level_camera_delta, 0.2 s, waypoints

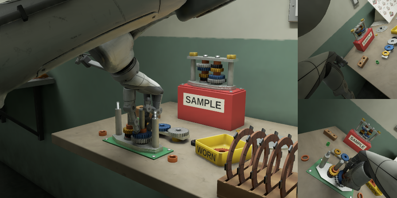R -20 244 767, 0 100 0, 70 0 72, 17, tips 16 34 135, 26 68 135, 6 67 135, -11 46 60. L -166 114 1059, 0 100 0, -92 0 -39, 104, tips 9 10 133, 25 -112 135, 6 -113 135, -11 -113 131. Camera 303, 0 23 97, 100 1 0

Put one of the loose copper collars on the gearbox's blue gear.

R500500500500500500501t500500499i500500500m500500500r500499501 L500500500500500500500
